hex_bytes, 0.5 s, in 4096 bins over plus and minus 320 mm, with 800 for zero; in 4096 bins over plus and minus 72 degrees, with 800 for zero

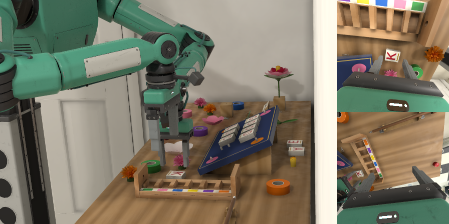R -36 381 1241, -1 100 0, -34 -1 -94, 110. L -24 528 1485, 0 100 1, -95 0 32, 57. Base. Camera 578, -2 25 97, 100 8 0

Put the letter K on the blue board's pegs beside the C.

8008008008008008000007FA7FB8058008008007A7800800800
